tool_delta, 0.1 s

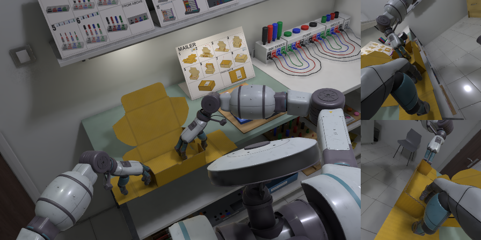R -56 1056 1025, 0 100 0, -92 0 -39, 72, tips 22 12 153, 30 104 154, 6 104 154. L -300 1038 838, -6 100 7, -84 -1 -54, 71, tips 21 -12 153, 30 -104 155, 6 -103 154. Base. Camera 1879, -7 64 76, 99 11 0

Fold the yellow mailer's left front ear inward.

R501498509503501499499t500500500i500498500m500502501 L494462501498508500501i500500500m500500500 B500500500
